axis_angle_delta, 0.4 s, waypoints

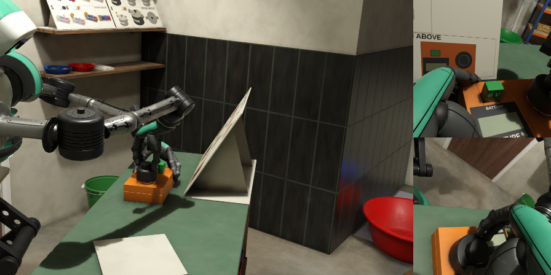R 474 45 105, 0 0 -100, -66 75 0, 44, tips 15 17 124, 24 76 125, 6 77 125, -9 40 66, -21 39 59. L 498 146 42, -15 -75 -64, -98 20 -2, 96, tips 16 15 121, 21 -108 123, 4 -105 126, -12 -105 123, -28 -98 106. Base. Camera 510 -1332 572, 9 96 -27, 100 -8 6

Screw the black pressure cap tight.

right position: -0.1 0.1 0.0; rotation: -0.01 0.00 1.00 46.3; gripper: 4.5; thumb: 0.0 0.0 0.0; index: 0.0 0.0 0.0; middle: 0.0 0.0 0.0; ring: 0.0 -0.1 -0.1; little: 0.0 0.0 0.0
left position: -0.3 -0.1 -0.2; rotation: 0.44 0.88 -0.15 1.3; gripper: 9.2; thumb: -0.3 -1.6 0.3; index: -0.3 2.1 0.5; middle: 0.1 1.4 0.1; ring: 0.1 0.9 0.2; little: 0.0 -0.2 -0.1
base: 0.0 0.0 0.0
